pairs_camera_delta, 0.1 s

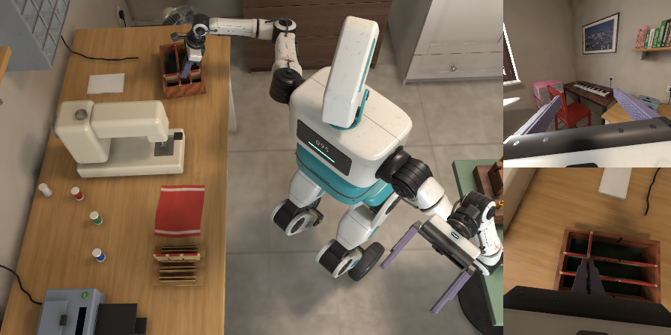R -272 -376 1927, -35 53 77, -16 -85 51, 4. L 352 262 1066, -71 66 -27, -71 -65 27, 128. Base. Camera 1463, -5 -51 -86

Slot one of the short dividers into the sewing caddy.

R: position x=+1 y=+5 z=+9 rotation rx=+0.0 ry=-0.1 rz=+0.1 grip=-4 | L: position x=+0 y=+0 z=+0
